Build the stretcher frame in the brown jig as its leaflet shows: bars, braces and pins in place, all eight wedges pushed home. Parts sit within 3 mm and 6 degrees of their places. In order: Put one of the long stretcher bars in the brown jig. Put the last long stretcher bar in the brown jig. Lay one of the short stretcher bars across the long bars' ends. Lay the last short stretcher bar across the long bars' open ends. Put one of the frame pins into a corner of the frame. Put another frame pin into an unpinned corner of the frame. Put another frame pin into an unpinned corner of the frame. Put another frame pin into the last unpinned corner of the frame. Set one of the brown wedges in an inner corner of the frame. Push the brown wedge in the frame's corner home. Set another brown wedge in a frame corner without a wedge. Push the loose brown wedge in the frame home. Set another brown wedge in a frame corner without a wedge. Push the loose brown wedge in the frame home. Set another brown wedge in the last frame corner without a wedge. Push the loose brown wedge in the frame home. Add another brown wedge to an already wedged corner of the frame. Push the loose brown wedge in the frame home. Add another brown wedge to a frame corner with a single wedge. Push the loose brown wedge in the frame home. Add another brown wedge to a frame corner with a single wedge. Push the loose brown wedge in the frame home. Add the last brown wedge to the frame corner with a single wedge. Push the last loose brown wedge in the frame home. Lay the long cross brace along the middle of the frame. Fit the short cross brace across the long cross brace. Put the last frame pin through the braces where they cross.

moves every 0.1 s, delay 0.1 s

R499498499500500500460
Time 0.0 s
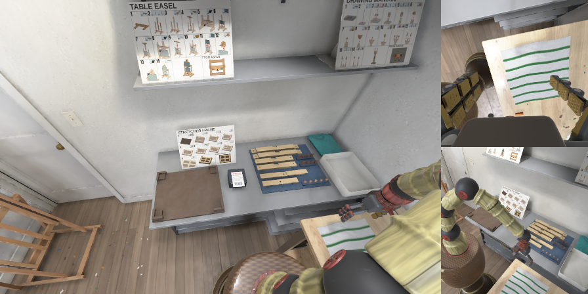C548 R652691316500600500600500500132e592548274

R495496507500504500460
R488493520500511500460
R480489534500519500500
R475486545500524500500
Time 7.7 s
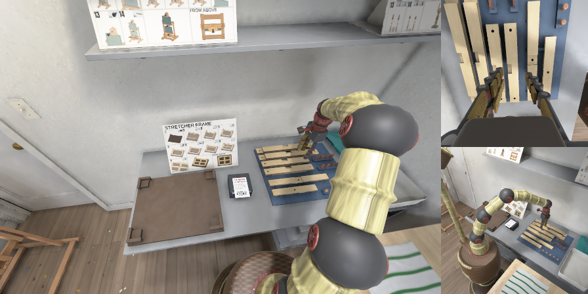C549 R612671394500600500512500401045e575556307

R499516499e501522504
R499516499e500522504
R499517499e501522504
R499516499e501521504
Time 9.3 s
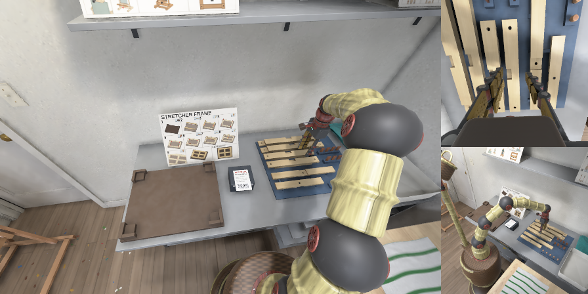C549 R612663395500600501512501401045e575554306

R513510535
R516523543
R517529545
R517528543
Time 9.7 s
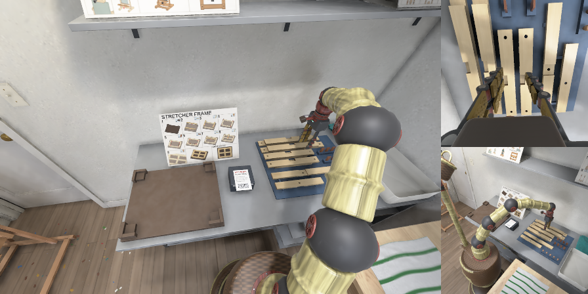C549 R618669411500600499512499401045e581569321

R514527537
R511526529
R506524517
R502519506501500500500
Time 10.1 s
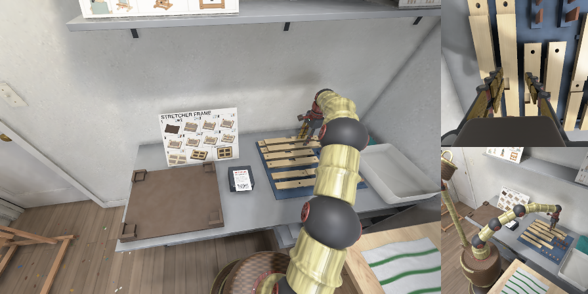C549 R624681426500600499512499401045e585586332

R499510500
hold
hold
hold
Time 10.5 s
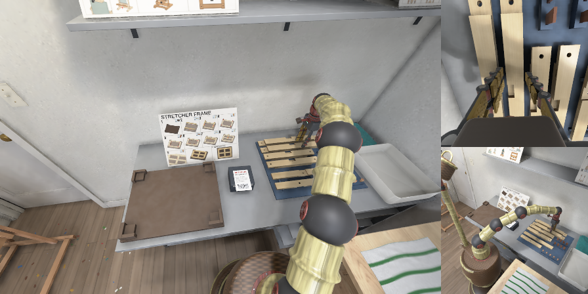C549 R624685427500600500512500401045e586587333

R500505498500499499500
R500511498
R499513498
R499510498
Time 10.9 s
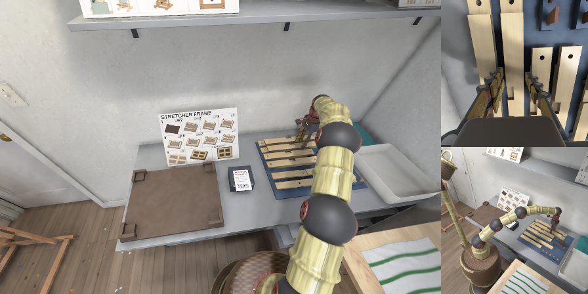C549 R625688427500600500513500401045e586588334

R499509498
R499508499
R499505499
hold
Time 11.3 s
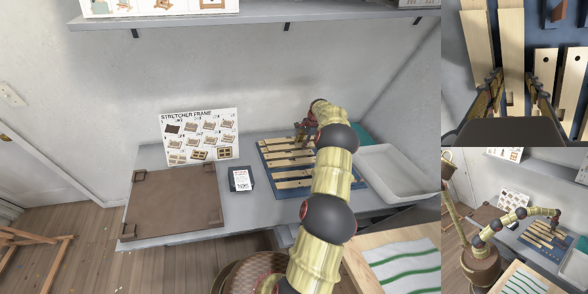C549 R624693427500600500513500401045e586591334

hold
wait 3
R500497499
hold
hold
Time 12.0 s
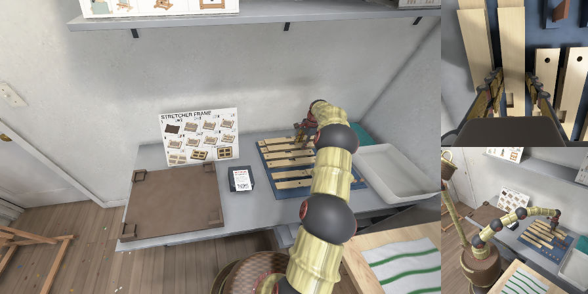C549 R625693427501600500513500401045e586590334

hold
R499498498500500500460
R499498498500500500460
R499498499500500500460
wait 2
R499498498500500500460
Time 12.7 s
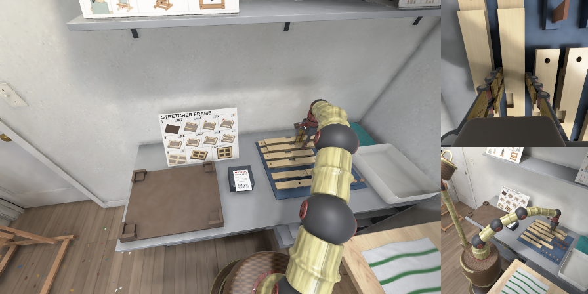C549 R625693427500600500513500401040e586591334

hold
hold
hold
R499498499
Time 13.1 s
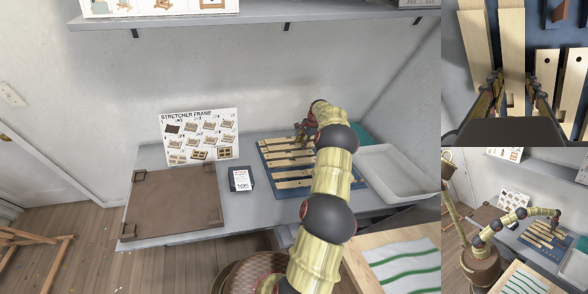C549 R625693427500600500513499401039e586591334

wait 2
R499482499
R499466499
R499453499
R498453497
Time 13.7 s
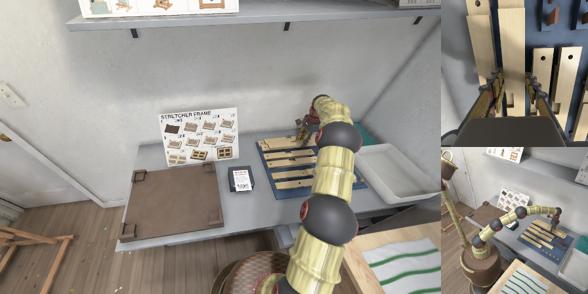C549 R625682426501600500513500401039e585585332

R494455490500500500500
R490461480
R483469466
R477478455
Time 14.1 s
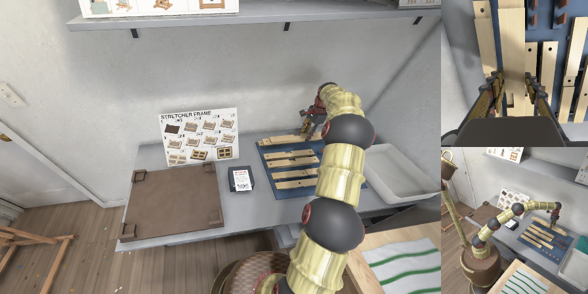C549 R622667420501600500513500401039e583576327

R469483450499496501500
R461484451499490501500
R452487458499482501500
R444490466499475501500
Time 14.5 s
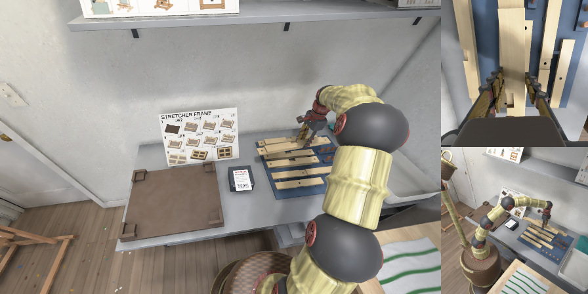C549 R607661401501600501524501403039e574556310

R439493475498469501500
R436495481498465501500
R435497486499462501500
R435498488499461501500
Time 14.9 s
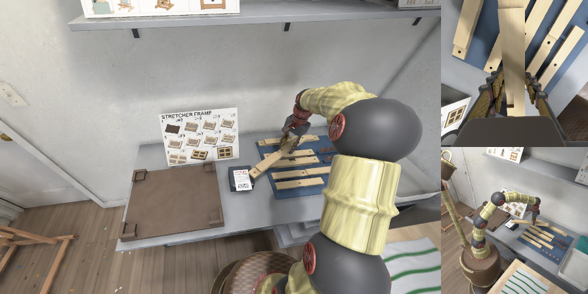C549 R578659390501600500572499430039e559545296

R435498489499461501500
R435498491499460501500
R435498491499460502500
R435499490499461502500
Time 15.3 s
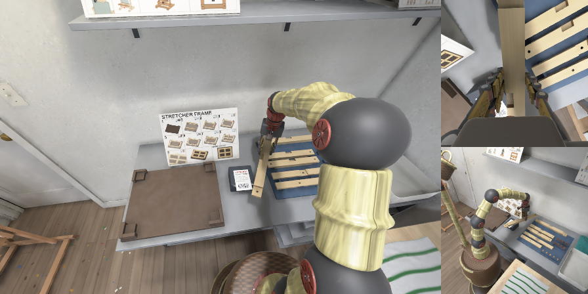C549 R554659386502600500597498476039e551543293

R435499490499461501500
R435499490499460501500
R435498491499460502500
R436498491499460502500
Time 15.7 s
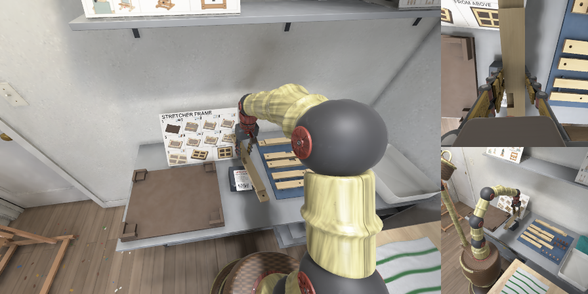C549 R526659382501600500594499534039e542542290

R436498490500461501500
R436499490500461501500
R435499490499461501500
R435500491499463501500
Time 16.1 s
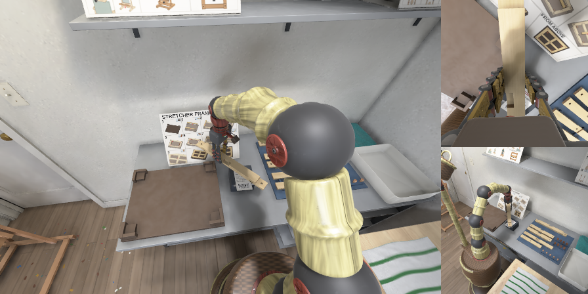C548 R495659377501600500553499585039e530543291

R434502493499466501500
R434504494500469501500
R434507494500473501500
R435509495500478501500
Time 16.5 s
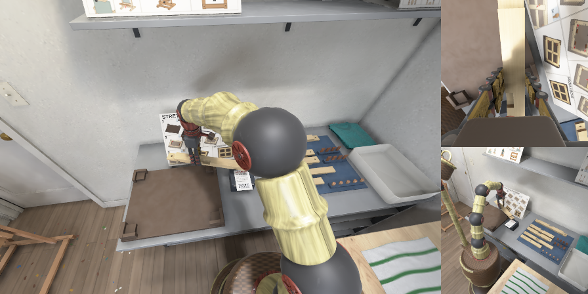C549 R466661374502600500509500600039e517548294

R436512498500484501500
R436515499500489501500
R440518500500492501500
R446520500501493502500
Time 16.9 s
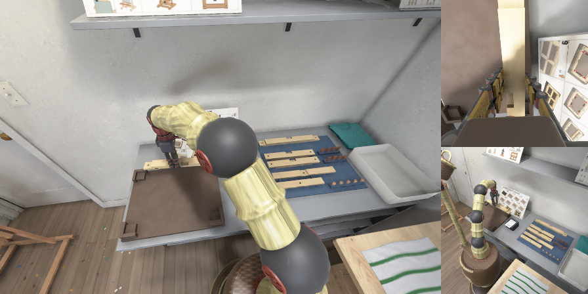C549 R442667374502600499491501600039e505556299

R463520499501496502500
R483521499500498501500
R496515500
hold
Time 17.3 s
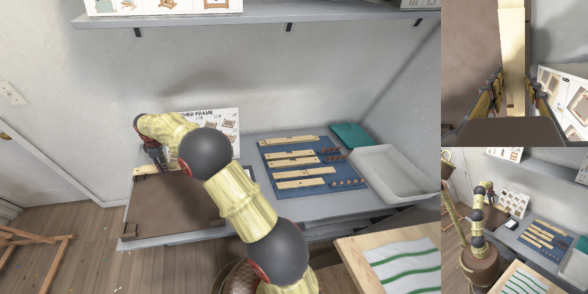C549 R430676374501600499485501599039e495565303

R500499499
R500498498501500500500
hold
hold
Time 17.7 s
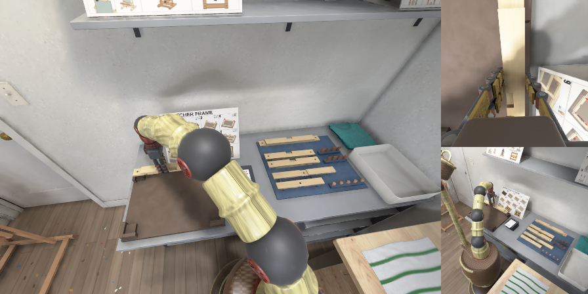C549 R429677374501600500485500599039e495566303

R502502499500500501500
R502509498500500503500
R502510498
R502506499501500502500
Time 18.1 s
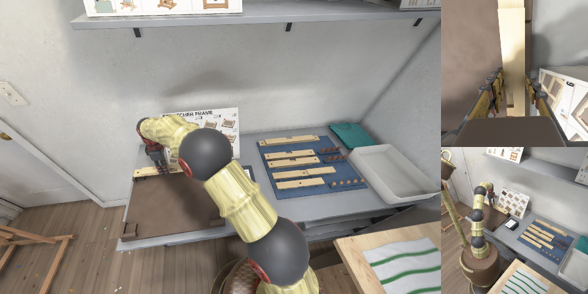C549 R429681374498600500485500599039e495566303

R502502500
R504500499500500500500
R504499500500500499500
R502501500500500498500
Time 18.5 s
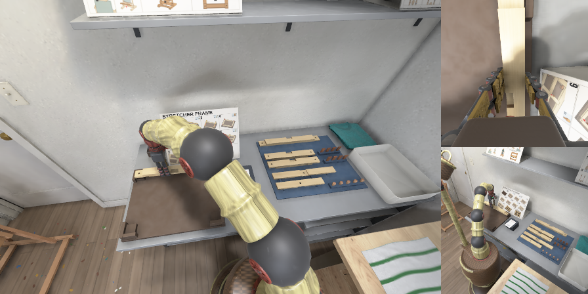C549 R430682374497600500485499599039e496566303

R501503500
R501503501501500499500
R500503501501500499500
R500504500
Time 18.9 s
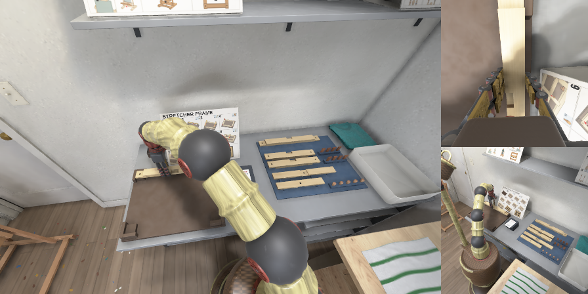C549 R430685375500600501486499599039e494568304

R500503499
R501501499
R501500499
hold
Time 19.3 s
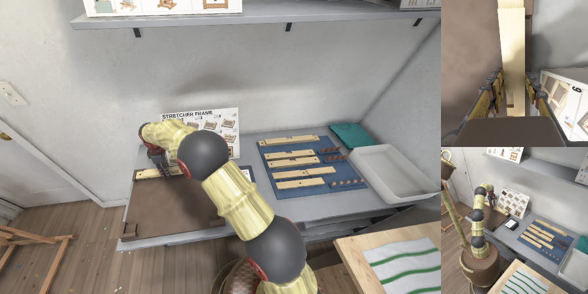C548 R429686375500600501485499599039e493569305

hold
R501498499
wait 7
R501498499500500500511
hold
hold
hold
hold
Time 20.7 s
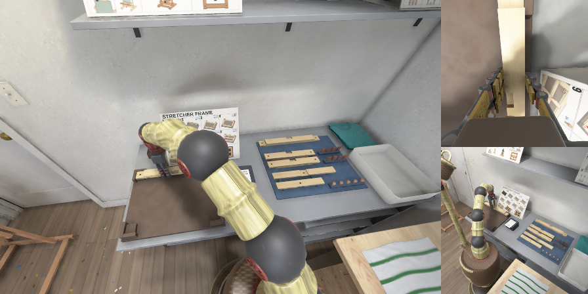C549 R429686375500600501485499599043e494569305

hold
R501497499
R501488499
R502475500
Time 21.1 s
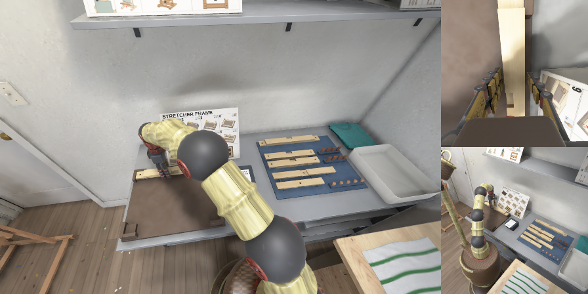C549 R429686375500600501485499599051e494569305

R510466502
R520465506
R534466511
R545467516
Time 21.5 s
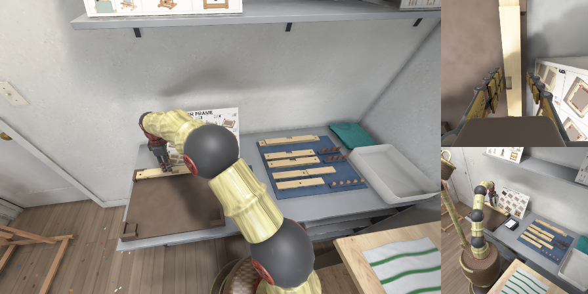C548 R435672377499600501485499599051e498563303

R553470518
R555473519
R557479520
R558484520
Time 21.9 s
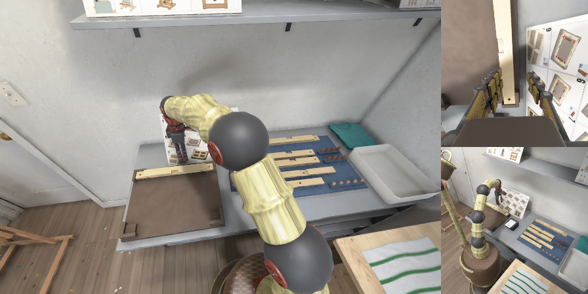C549 R461659387499600501485499599051e514554302

R559489520
R559491521
R560494521499501499500
R560496521
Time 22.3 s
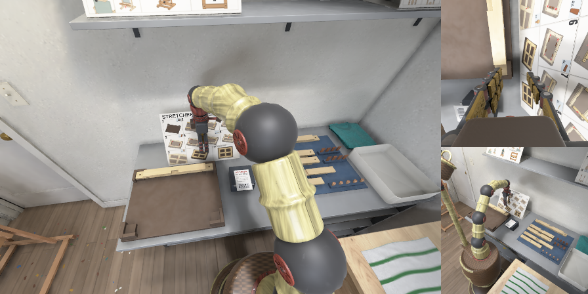C549 R486656396499600500486500599051e524551304

R560498521
R560498520
R560498520
R560499520
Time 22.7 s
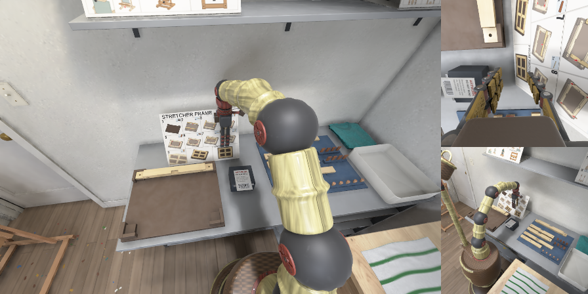C549 R511656405499600500486500599051e534552308

R560499521
R560498521
R560499520
R560500520
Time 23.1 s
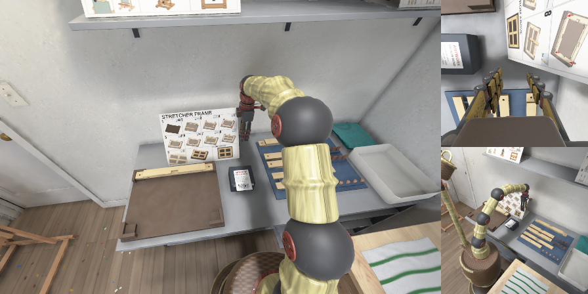C549 R534656413499600500486500599051e542555313

R560501521
R560503521
R559507520
R558510520
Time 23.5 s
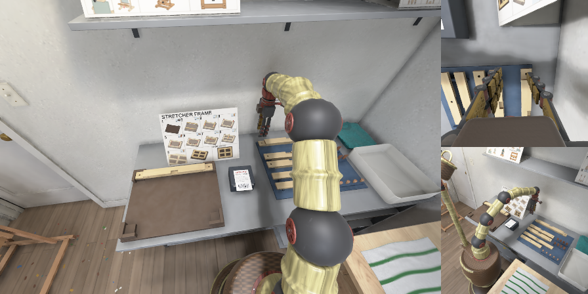C549 R563658424499600500486500599051e555563322

R557514519500501499500
R556519519
R554526519
R551531518
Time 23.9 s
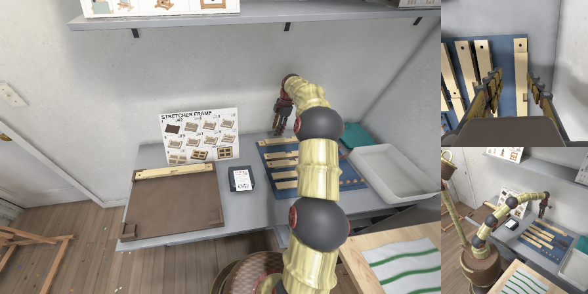C549 R587667433499600499487501599051e567576332

R544532515
R537532512
R523528508
R509524503
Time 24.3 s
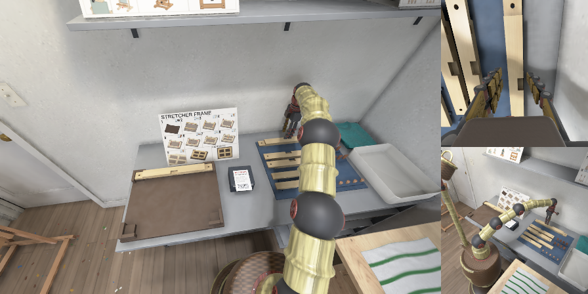C549 R603681438499600499487501599051e575592339

R500513500
R498504498
R498498499
hold
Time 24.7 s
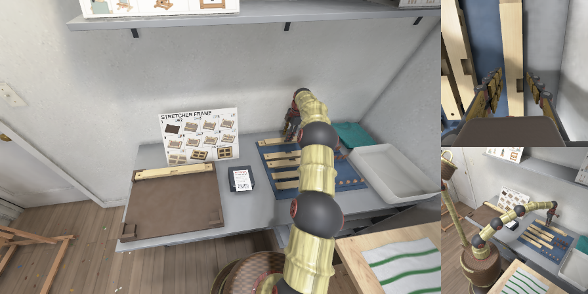C549 R604685439500600500487500599051e576593340

hold
R497505498
R496513497501499500500
R496518497
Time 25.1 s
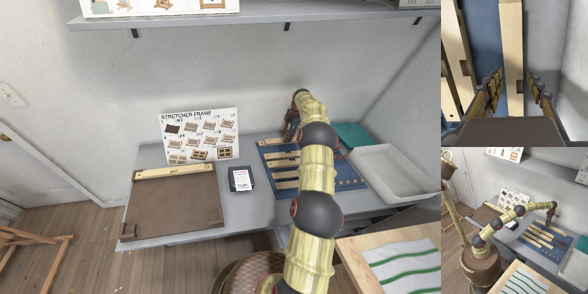C549 R603687439500600500487500599051e576593340

R498516498
R499510499
hold
hold
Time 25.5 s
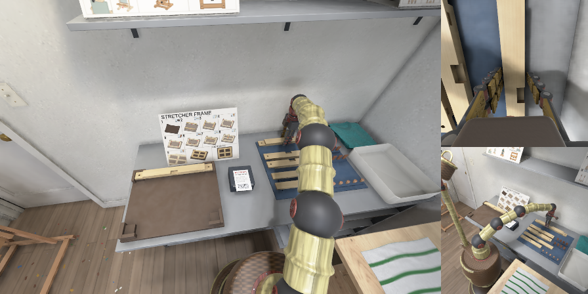C549 R603694439500600500486500599051e576595340

hold
R499498498
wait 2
R499498498
hold
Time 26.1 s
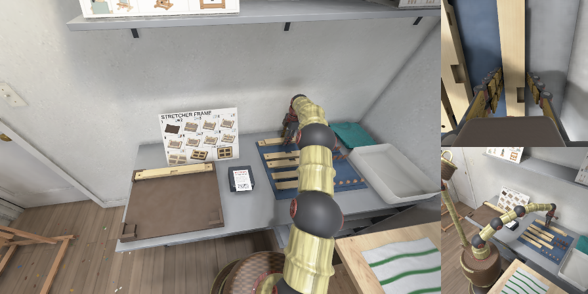C549 R603693438500600500486500599051e576595340

hold
hold
R499498499500500500460
R499498499500500500460
R499498499500500500460
